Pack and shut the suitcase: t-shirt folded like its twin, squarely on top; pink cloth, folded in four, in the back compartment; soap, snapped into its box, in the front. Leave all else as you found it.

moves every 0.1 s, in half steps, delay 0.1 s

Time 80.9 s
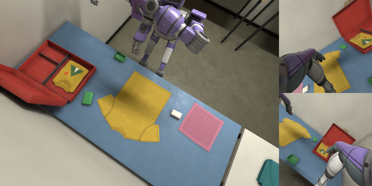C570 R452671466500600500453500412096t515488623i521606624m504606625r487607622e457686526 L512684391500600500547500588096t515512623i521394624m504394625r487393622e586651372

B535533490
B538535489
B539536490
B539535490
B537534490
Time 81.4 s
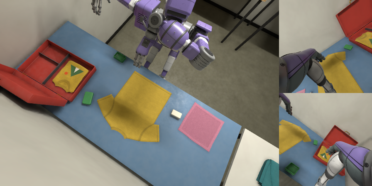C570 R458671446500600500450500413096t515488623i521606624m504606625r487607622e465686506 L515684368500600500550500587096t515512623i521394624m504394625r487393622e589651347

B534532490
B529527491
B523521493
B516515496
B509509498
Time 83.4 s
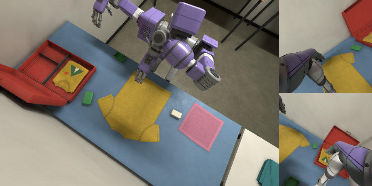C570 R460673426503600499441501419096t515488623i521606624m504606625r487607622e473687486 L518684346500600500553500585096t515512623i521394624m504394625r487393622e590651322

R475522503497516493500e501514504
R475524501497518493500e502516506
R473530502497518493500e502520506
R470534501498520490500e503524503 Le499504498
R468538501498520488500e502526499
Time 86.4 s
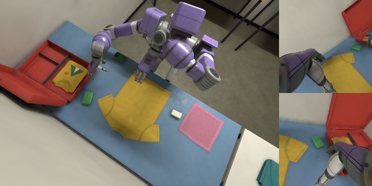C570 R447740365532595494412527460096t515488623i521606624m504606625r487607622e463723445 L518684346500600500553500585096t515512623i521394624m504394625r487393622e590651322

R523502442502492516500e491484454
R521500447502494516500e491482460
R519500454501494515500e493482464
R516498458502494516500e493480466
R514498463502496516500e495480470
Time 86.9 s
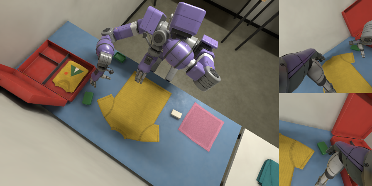C570 R451741351519598498412516455096t515488623i521606624m504606625r487607622e461718434 L518684346500600500553500585096t515512623i521394624m504394625r487393622e590651322

R513496467501496515500e496480472
R510494470501496513500e497482475
R508496476501496513500e497484480
R506496481500496511500e498486484
R505496485499498509500e498488488
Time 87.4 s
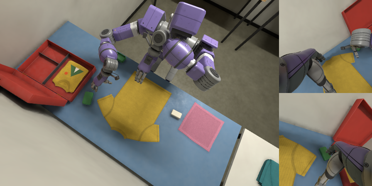C570 R454740343506600500412505452096t515488623i521606624m504606625r487607622e460714426 L518684346500600500553500585096t515512623i521394624m504394625r487393622e590650322

R504496488500498506500e498490490
R503498490500498504500e499494492
Re500496496
R501500497501500502500
hold
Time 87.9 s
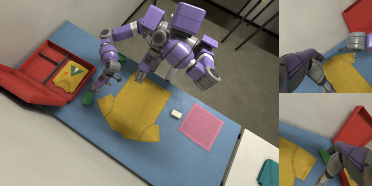C570 R455739340500600500413500451096t515488623i521606624m504606625r487607622e459711424 L518684346500600500553500585096t515512623i521394624m504394625r487393622e590651322

hold
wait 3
R499500503
hold
hold
hold
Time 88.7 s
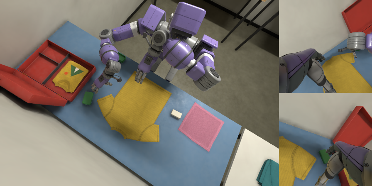C570 R454740340500600500413500451096t515488623i521606624m504606625r487607622e459711424 L518684346500600500553500585096t515512623i521394624m504394625r487393622e591650322

R499502498t500504501i500497501m500496500r500496500 L498508507500502500500t500497501i500503501m500504500r500504500
R499506496t500509501i500491501m500491500r500491500 L495520515500504500500t500491501i500509501m500510500r500510500
R497510493t500511501i500489501m500488500r500488500 L490534525500506500500t500488501i500511501m500512500r500512500
R496512489t500513500i500488500m500488500r500488500 L488542530500508500500t500488500i500512500m500512500r500512500e485502506
R497516486500502500500t500512500i500489500m500488500r500488500 L485556540500512500500t500489500i500511500m500512500r500512500e483496511
R494520485t500512500i500489500m500488500r500488500 L483566545500514500500t500488500i500511500m500512500r500512500e476504509
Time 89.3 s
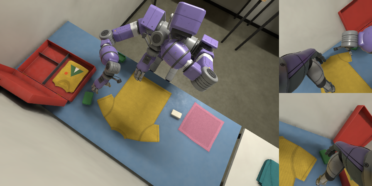C570 R454741339500600500413500451079t515500624i521594626m504594625r488594622e460712423 L516690350500600500556500583079t515500624i521406626m504406625r488406622e588652323

R494520485498502501500t500506500i500497500m500498500r500494500 L484572547500514500500t500493500i500506500m500507500r500507500e465520505
R494522485498502501500t501518499i500491500m500495500r500495500 L484574547500514500500t500489500i500504500m500502500r500504500e462528502
R494522485500504500500t500503500i500497500 L485576544500514500500t500499500m500502500r500502500e461530504
R494524485t500509499i500494499m500495499 L488576541500514500500t500499500m500501500r500504500e463532503
R494524485500502500500t499494500i500501500m500498500 L490578540500514500500t501485498i500510499m500507499r500503500e463536503
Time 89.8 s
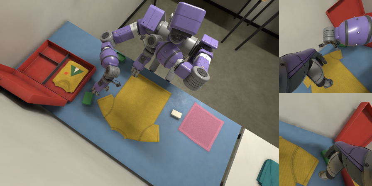C570 R453747335500600500412500453049t516518624i521581626m504583625r488583622e461714420 L512708362500600500566500575055t515486624i521417626m504416625r488417622e579656325

R495522487498502501500i500501500 L489576538501514502500t500499500i500502500m500502500e464538505
R496524489 L491580538503512501500t500493500i500504500m500503500e464546505
R494524489500502500500 L493576533500510500500t499507500i500498500m500500501e464552505
R496526489500502500500 L495580532500510500500t500504500e465564503
R495526487 L494580530500508500500e465580503
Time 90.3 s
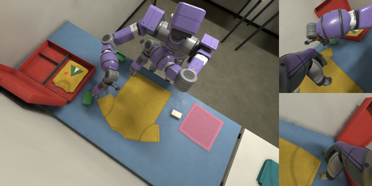C570 R451753332500600500411500454054t515513624i521581625m504581625r488582622e462717418 L509729371500600500574500567045t515481624i521422625m504421625r488420622e570667326

R496526489500502500500 L496582529500506500500e469598503
R496526491 L497582527500506500500e475610507
R496526491 L499582526e486612508
R495530493500502500500 L500584523500504500500e494610511
R495524493 L499572520e499594513
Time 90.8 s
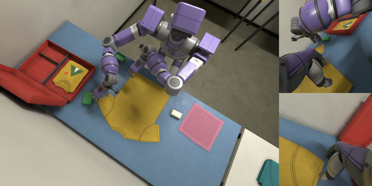C570 R450760329500600500410500455054t515513624i521581625m504581625r488582622e464719416 L509750379500600500578500563050t515485624i521421625m504421626r488420622e562692328

R498522494 L499560515e504576511
R500514494 L500544511501502502500e507556508
R499510496 L500532506e508540505
L501518502
hold
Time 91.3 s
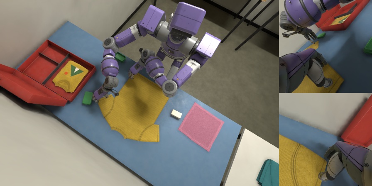C570 R449764328500600500410500456054t515513624i521581625m504581625r488582622e465721414 L508764383500600500579500561050t515485624i521421625m504421626r488420622e563710331

hold
hold
L500500500
R503504501 L502504499e503510501
R503510503 L502510499e507520502
R503512503 L502512499e508524503
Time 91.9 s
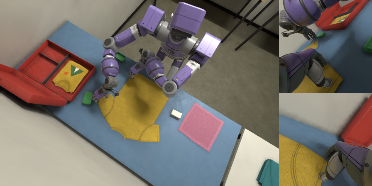C570 R450765328500600500410500456054t515513624i521581625m504581625r488582622e465721415 L509765383500600500579500561050t515485624i521421625m504421626r488420622e564711331

R503510503 L500512500e508522503
R503512503 L500510500e508522503
R503512503 L502510499e510522503
R503512501 L502512499e510524503
R503510501 L500512500e508524505
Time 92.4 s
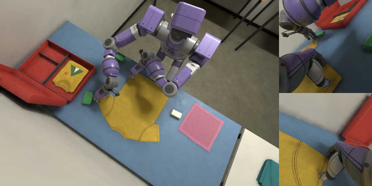C570 R450768329500600500410500456054t515513624i521581625m504581625r488582622e466722416 L509768382500600500579500561050t515485624i521421625m504421626r488420622e566717331

R500512500 L500512500e508524505
R500512500 L500512500e508524505
R500514500 L500512500e510524505
R500512500 L499512498e511522506
R500512500 L500512500e511522506
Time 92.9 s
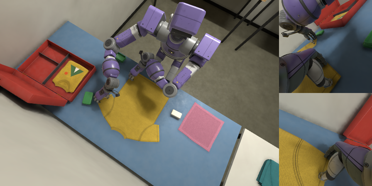C570 R450771329500600500410500456054t515513624i521581625m504581625r488582622e466724416 L509771382500600500579500561050t515485624i521421625m504421626r488420622e568723333

R500512500 L500514500m500499500e509522507
R500500500 L500500500m500499500e497494499
Rt501500500 Lm500499500
R498500501
hold
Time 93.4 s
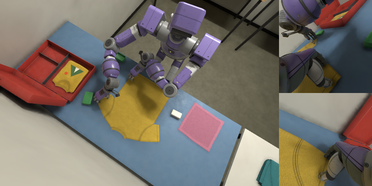C570 R450771329500600500410500456054t515512624i521581625m504581625r488582622e466724416 L509771382500600500579500561050t515486624i521421625m504421625r488420622e569724333

hold
hold
R500502500 L501502502
R501504502
R500506500 L501504502
R500506500 L500506500
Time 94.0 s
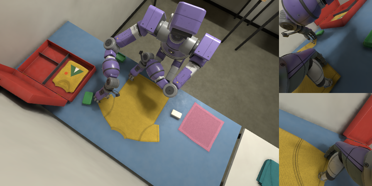C570 R450771329500600500410500456054t515512624i521581625m504581625r488582622e466724416 L509771383499600500579500561050t515485624i521421625m504420625r488420622e569724333

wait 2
R500508500 Lt500501501
Rt500500501
hold
Rm500501501 Lm500501501
hold
Ri500501500
hold
Rt500504499i500495500m500495500r500495500 Lt500495500i500505501m500506500r500505500
R501508502 L499506498i500505500
Rt500505500m500495500r500495500 L497506497i500505500m500506500r500505500
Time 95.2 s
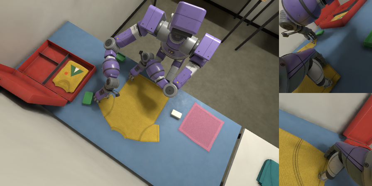C570 R450771329500600500410500456053t515513625i521581625m504581625r488581622e466724416 L509771383499600500579500561049t515485625i521422625m504422626r488421622e569724333

Rt500504500i500495500m500495500r500495500 L496506495t500494500i500506500m500506500r500505500
Rt500504500i500495500m500495500r500495500 L496506495m500506500r500505500
Rt500505500i500495500m500495500r500495500 L496506495t501494499i500505500m500506500r500505500
Ri500495500m500495500r500495500 L496506495t501493500i500506500m500506500r500505500
Rt500505500i500495500m500496500r500495500 L496506495i500506500m500506500r500505500
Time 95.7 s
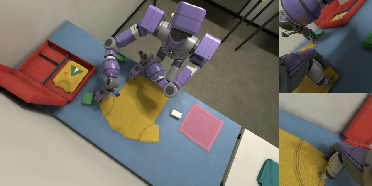C570 R451771329500600499410500456041t515516624i521573625m504573625r488573622e466724416 L508771382500600500579500561036t514481625i521430626m504430626r488429622e569724333

Rt500505500i500495500m500496500r500495500 L496506495t500494500i500506500m500506500r500505500
Rt500506500i500495500m500496500r500495500 L496506495t500492500i500506500m500506500r500505500
Rt500506500i500495500m500496501r500495500 L494506496t500491499i500506499m500506499r500505500
Rt500507500i500495500m500496501r500495500 L494506496t500492499i500506499m500506499r500505500
Rt500507500i500494500m500495500r500495500 Lt501492499i500506500m500506500r500505500
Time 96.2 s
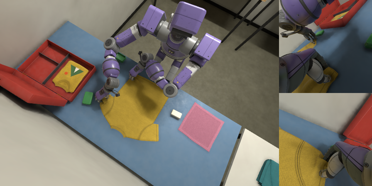C570 R451771329500600500410500456031t515520625i521566626m504566625r488565622e466724416 L507771381500600500579500561020t514474625i521440626m504438626r488437622e569724333

Rt500508500i500494500m500495500r500495500 L496504495m500505500r500505500
Rt500508499i500494500m500495500r500495500 L496504495t501495500i500504500m500505500r500505500
R498506501t500509499i500494500m500495500r500495500 L494506496t500495500i500506500m500506500r500505500
Rt500509499i500494500m500495500r500494500 L494506496t500495500i500506500m500505500r500505500
Ri500494500m500495500r500494500 L496506495t500494500i500506499m500506500r500506500
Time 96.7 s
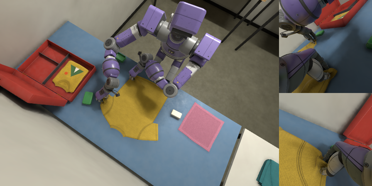C570 R451771329500600500410500456017t515527625i521558626m504559625r488557622e466724416 L506771381499600500579500561006t515467625i521446626m504446626r488445622e569724333

R500508500t500507500i500493500m500495500r500494500 Lt500498499i500505498m500506499r500506500
Rt500506500i500493499m500495500r500494500 L499506496t502483494i499510496m501505497r500505500
R500508500t500507499i500493498m500495500 Lt504468487i498518492m501509495
Rt501504499m500495500 Lt506457478i497524488m502512493
Rt501505499i500499500m500499500
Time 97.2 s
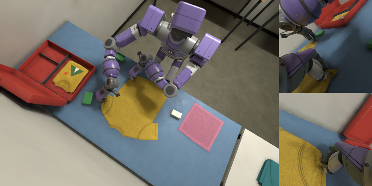C570 R451771329500600500410500456003t514532625i521550625m504551625r488548622e466724416 L506771380499600500579500561001t515466625i521450626m504449625r487452622e569724333

Rt502520494i499491497m500497498 Li497525487
Rt504534486i498483492m501493495
Rt506542478i497477488m501490493r500499500
Rm501489494
hold
hold
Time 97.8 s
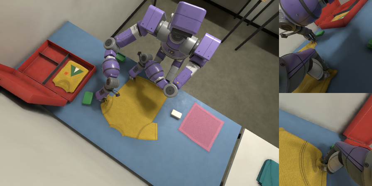C570 R451771329500600500410500456000t515535625i521550625m507550625r488547622e466724416 L506771380499600500579500561000t515465625i521450626m502450625r488453622e569724333

hold
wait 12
R499500498 L499502498e503508503
R499494498 L499500498e504514505
R501486497t505540479 L499496498
R501476497501498502500 L502492499502500499500
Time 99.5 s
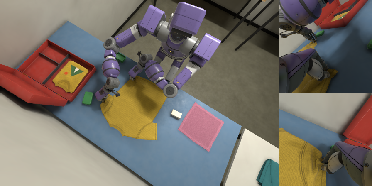C570 R451771329500600500410500456000t515536624i521550626m508550625r488547622e466724416 L506771380500600500579500561000t515465625i521450626m502450625r488453622e569725333

R503466497501496502500 L502486499
R507464495501496502500 L501484497
R509462495501496502500 L501482497503500501500
R510460492503496501500 L503482497
R512462491503494503500 L505484496503498501500
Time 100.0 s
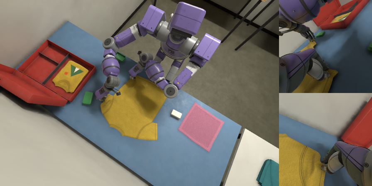C570 R452762328498600500412499453000t515536625i521550626m508550625r488547622e465721415 L506767380499600502579499561000t515465625i521450626m502450625r488453622e570724332

R513462489503492503500 L506484498503498503500
R517464487503490503500 L507484497503500503500
R518464487504490505500 L507482497505500502500
R521464483504488505500 L509482495506498504500
R523466483504486505500 L512484493506498504500
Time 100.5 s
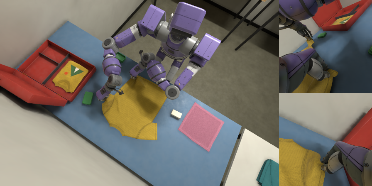C570 R456752325495600503415497447000t516536625i521550626m508550625r488547622e465718411 L508763379497600505579499562000t515465625i521450626m502450625r488453622e572724330

R527468481505484507500e500478478 L514486492506500504500
R528472479505484507500 L514486492507500506500
R529474476507482506500 L514488492507498506500
R530478478508482505500 L514490492508498505500
R532480477507482506500 L514492492508500505500e528498483
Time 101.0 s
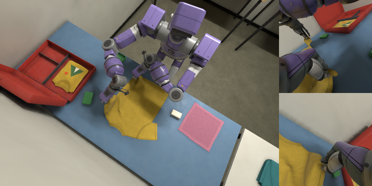C570 R463745320489599507424496435000t516536625i521550626m508550625r488547622e466713405 L511759377492599511578500562000t515465625i521450626m502450625r488453622e577724327

R530484478507484506500 L516492492508500505500
R532486477508484505500 L518492491508500505500
R534486476508484505500 L518494491508498505500
R535488474507484506500 L515496490509500507500
R532490477507484506500 L515496490508500505500
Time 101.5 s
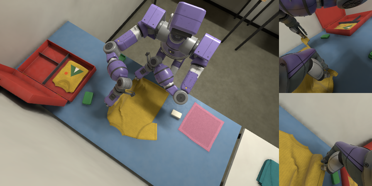C570 R471741314482598512435497424000t516536625i521550626m508550625r488547622e469710397 L515757375487598518578499563000t515465625i521450626m502450625r488453622e584725323

R527494481507488506500 L514496491506500504500
R521496483506490504500 L510498494506500504500
R518496487503492503500 L509500496
R514498491503494501500 L507500495503500501500
R507500495
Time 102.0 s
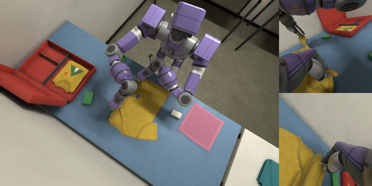C570 R477739310477596514443499418000t516536625i521550626m508550625r488547622e473709391 L518756373483596523578499563000t515465625i521450626m502450625r488453622e592726320

L500500500
hold
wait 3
R499500498
hold
hold
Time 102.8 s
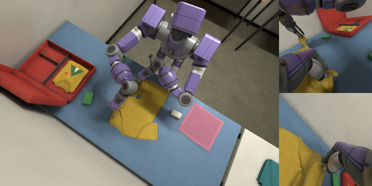C570 R477739309477596515443499418000t516536625i521550626m508550625r488547622e473709391 L518756373483596523578498562000t515465625i521450626m502450625r488453622e593726320

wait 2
R506500498501498502500 L502500499503500501500
R511502494504494505500 L504500499503500503500
R516502492505492507500 L507502497507500506500
R519504488505490509500 L509502495507500508500
R525506486508486510500 L511504494510502509500
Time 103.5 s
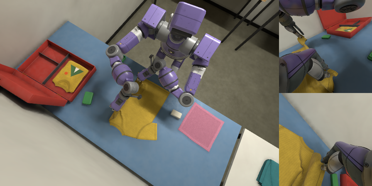C570 R479739308474595516446499416000t516536625i521550626m508550625r488547622e474708389 L519756373481595525578499562000t515465625i521450626m502450625r488453622e595726320

R528508485509484512500 L511504494512502510500e546504491
R532510483509482514500 L512506491515502511500
R531512482509482514500e519490476 L512506491513502512500
R532516482511482513500 L512506493513502512500
R530518484511484513500 L512506493512502510500
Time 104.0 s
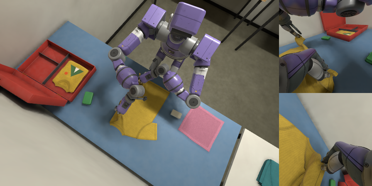C570 R486742304462591518459501409000t516536624i521550626m508550625r488547622e479707384 L521757372473590536579499561000t515465625i521450626m502450625r488453622e608728318

R530518484512482515500 L512508493515502511500
R528518485512482515500 L512508493513502512500
R528520485511484513500 L512508493513502512500
R529522487511484513500 L510508494513502512500
R527524487511486513500 L511510494513502512500
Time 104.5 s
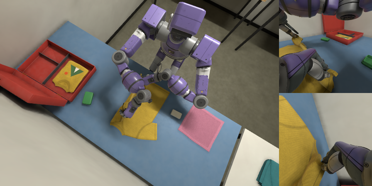C570 R493746300448583521472507404000t516536624i521550626m508550625r488547622e485707378 L524759370465582546580501559000t515465625i521450626m502450625r488453622e622730319

R527528486513486512500 L510510494511502513500
R527532486513486512500 L510512492511502513500
R525534486514486514500 L510514492511502513500
R525536488514488514500 L510514494511502513500
R524538489513488512500 L511514494511502511500
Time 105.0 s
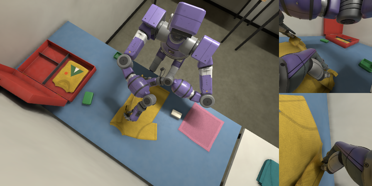C570 R499753297436574523483515403000t516536624i521550626m508550625r488547622e493709372 L526761369458572555581504558000t515465625i521450626m502450625r488453622e633731322

R524540489513488512500 L511516494511502511500
R520540490512488510500 L509516495509502512500
R520536490511490511500 L507514497509502512500
R514530492508492510500 L507512495507502508500
R511524494507492506500 L505508496507502506500
